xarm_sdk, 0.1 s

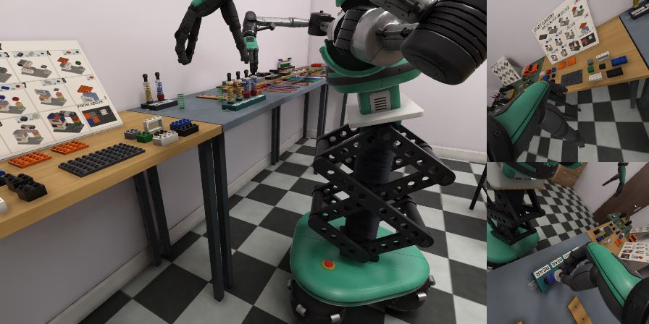R 470 -236 935, -1 -1 -100, -27 96 0, 5, tips 15 37 125, 24 56 125, 6 57 125, -10 41 66, -21 39 60. L 362 432 1020, -1 -1 -100, -98 -19 1, 96, tips 15 12 123, 21 -106 124, 4 -106 125, -13 -107 122, -28 -104 102. Base. Camera 139 951 1042, 29 -87 -41, -95 -30 -3
right.set_servo_cartesian([470.3, -236.2, 935.4, -179.7, -0.6, -164.4])
right.set_gripper_position(45)
right.move_thumb(14.7, 36.6, 124.5)
right.move_index(23.7, 56.1, 125.2)
right.move_middle(6.0, 57.2, 125.5)
right.move_ring(-9.6, 40.5, 66.1)
right.move_little(-21.0, 39.3, 59.7)
left.set_servo_cartesian([362.0, 431.8, 1020.2, 179.1, -0.4, -78.8])
left.set_gripper_position(850)
left.move_thumb(15.1, 12.0, 123.1)
left.move_index(21.1, -105.7, 124.2)
left.move_middle(4.0, -106.2, 125.3)
left.move_ring(-12.5, -106.9, 121.6)
left.move_little(-28.1, -104.4, 102.2)
base.move(0.0, 0.0, 0.0)

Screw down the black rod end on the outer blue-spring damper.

right.set_servo_cartesian([469.6, -235.9, 935.0, -179.6, -0.1, -192.9])
right.set_gripper_position(0)
right.move_thumb(16.7, 54.6, 118.5)
right.move_index(22.7, 48.1, 122.2)
right.move_middle(6.0, 50.2, 121.5)
right.move_ring(-9.6, 40.5, 63.2)
right.move_little(-21.0, 39.3, 56.9)
left.set_servo_cartesian([361.6, 431.5, 1020.6, 179.2, -0.4, -78.8])
